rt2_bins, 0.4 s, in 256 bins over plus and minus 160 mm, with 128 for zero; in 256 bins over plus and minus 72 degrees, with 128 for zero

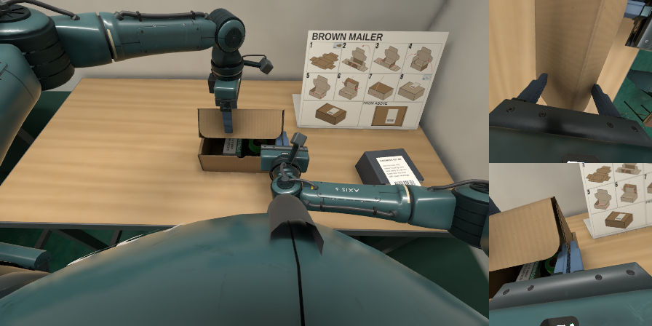R 530 -20 125, 97 9 -24, 9 -100 1, 3. L 536 119 172, -3 -1 -100, -100 -7 3, 85. Base. Head 9 54. Camera 101 12 579, 58 9 -81, 16 -99 0

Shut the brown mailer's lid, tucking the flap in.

0 128 128 128 128 128 128 248 128 128 127 128 128 128 60 128 128 128 128 128
